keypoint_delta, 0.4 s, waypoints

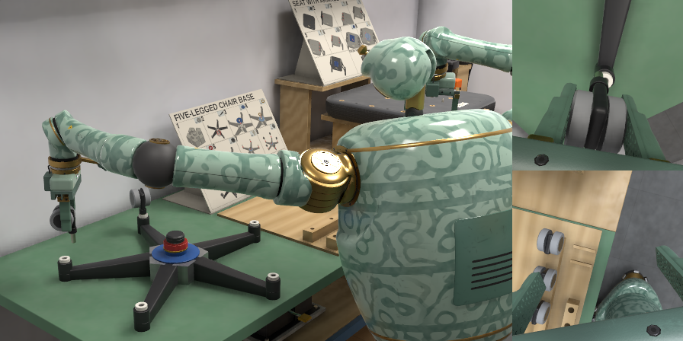R 474 484 1887, 5 97 22, 97 0 -22, 110. L -416 622 1468, -3 100 1, 7 1 -100, 42. Base. Camera 758, 0 32 95, 100 0 0

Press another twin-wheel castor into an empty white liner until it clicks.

R500500500 L484522486500499508494500488 B500500500
